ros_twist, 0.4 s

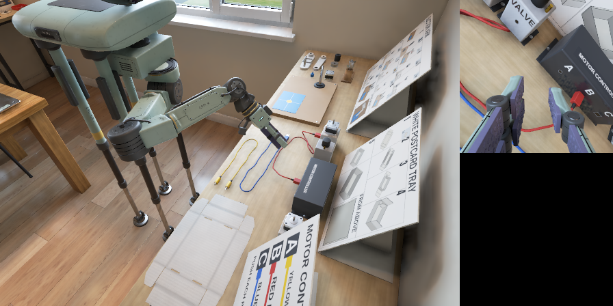R 709 -4 103, 72 3 -70, 53 -67 51, 26. Base. Camera 907 -707 750, -36 62 -69, 89 46 -5

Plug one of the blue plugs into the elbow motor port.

twist: {linear: {x: -0.016, y: 0.090, z: -0.005}, angular: {x: -0.28, y: 0.44, z: 0.48}}
gripper: {position: 0.026}
cmd_vel: {linear: {x: 0.000, y: 0.000}, angular: {z: 0.000}}
